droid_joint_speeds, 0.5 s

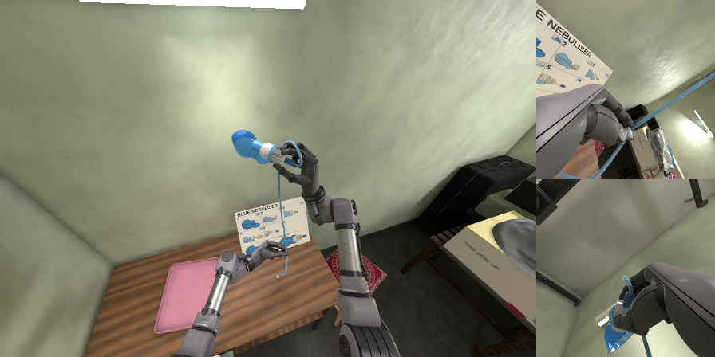R joints 49 -6 66 142 -59 -63, 630 12 775, -5 90 43, 30 -40 87, 26, tips 15 25 125, 22 65 125, 5 68 126, -12 43 56, -28 40 51. L joints 29 -4 54 89 -54 2, 625 -19 325, -5 -100 7, -99 6 15, 0, tips 15 -37 126, 21 -54 126, 5 -50 127, -12 -43 56, -28 -40 51. Torso joints 704. Base. Head 6 40. Camera 245 9 1028, 76 8 -64, 10 -99 0

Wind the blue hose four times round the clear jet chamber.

[0.16, -0.02, -0.15, -0.40, 0.01, -0.67, 0.88, 0.000, 0.000, 0.000, 0.000, 0.000, 0.000, 0.000, 0.000, 0.000, 0.000, 0.000, 0.000, 0.000, 0.000, 0.000, -0.01, 0.01, 0.01, 0.00, -0.06, 0.13, 1.00, 0.000, 0.000, 0.000, 0.000, 0.000, 0.000, 0.000, 0.000, 0.000, 0.000, 0.000, 0.000, 0.000, 0.000, 0.000, 0.000, 0.000, 0.000, 0.000, 0.00, 0.00]
